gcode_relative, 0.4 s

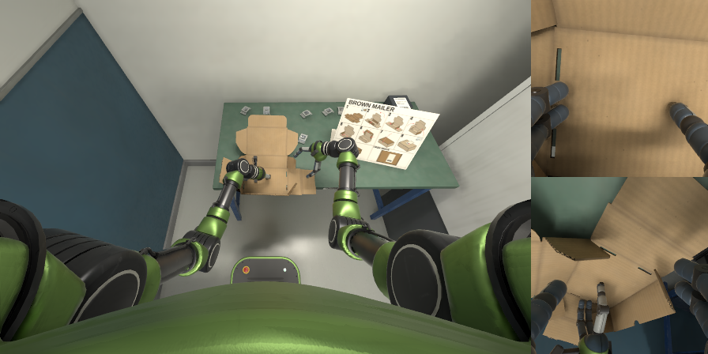R 589 -184 109, -8 47 -88, -82 -53 -21, 101, tips 0 -59 146, 12 58 146, -12 60 147. L 564 47 21, 32 2 -95, -3 -100 -3, 93, tips 0 56 145, 12 -54 147, -12 -55 146. Base. Head 0 62. Camera 93 -1 913, 47 0 -88, 0 -100 0

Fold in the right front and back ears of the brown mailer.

T1 G91 G1 X12.5 Y5.4 Z11.8 A-8.3 B-5.7 C13.2 S86.5
T1 M100 (thumb) 0.0 5.9 0.0
T1 M100 (index) 0.0 -5.8 -0.1
T1 M100 (middle) 0.0 -5.5 -0.1
T2 G91 G1 X0.0 Y0.0 Z0.0 A0.0 B0.0 C0.0 S90.0
